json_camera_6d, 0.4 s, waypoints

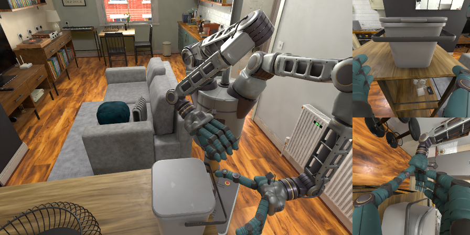R 207 161 900, 60 76 -24, 18 -42 -89, 93, tips 0 -62 232, 37 59 235, 0 59 235, -37 59 235. L 203 345 813, -98 21 2, -10 -54 83, 202, tips 0 144 214, 37 -141 218, 0 -141 218, -37 -141 218. Camera 827, 0 -83 -55
{"right": {"position": [0.207, 0.161, 0.900], "rotation": [0.776, -0.492, 0.394, 0.185, -0.421, -0.888], "gripper": 0.093, "thumb": [0.000, -0.062, 0.232], "index": [0.037, 0.059, 0.235], "middle": [0.000, 0.059, 0.235], "ring": [-0.037, 0.059, 0.235]}, "left": {"position": [0.203, 0.345, 0.813], "rotation": [-0.188, -0.811, -0.554, -0.101, -0.545, 0.832], "gripper": 0.202, "thumb": [0.000, 0.144, 0.214], "index": [0.037, -0.141, 0.218], "middle": [0.000, -0.141, 0.218], "ring": [-0.037, -0.141, 0.218]}}

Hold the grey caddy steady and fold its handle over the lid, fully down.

{"right": {"position": [0.211, 0.159, 0.904], "rotation": [0.768, -0.502, 0.399, 0.189, -0.417, -0.889], "gripper": 0.094, "thumb": [0.000, -0.063, 0.232], "index": [0.037, 0.060, 0.235], "middle": [0.000, 0.060, 0.235], "ring": [-0.037, 0.060, 0.235]}, "left": {"position": [0.214, 0.339, 0.811], "rotation": [-0.182, -0.812, -0.554, -0.093, -0.547, 0.832], "gripper": 0.202, "thumb": [0.000, 0.144, 0.214], "index": [0.037, -0.141, 0.217], "middle": [0.000, -0.141, 0.217], "ring": [-0.037, -0.141, 0.217]}}
